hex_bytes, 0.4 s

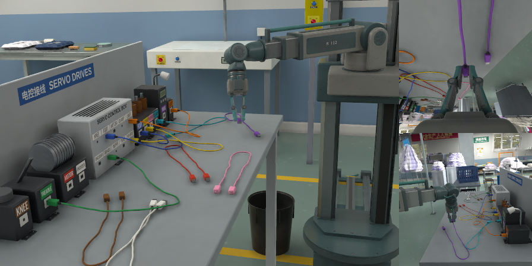R 124 469 1690, 1 93 -37, 100 0 2, 14. Base. Camera 537, -1 30 96, 100 4 0

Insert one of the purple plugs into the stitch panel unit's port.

8CC6A4780961800B42FFF800800800
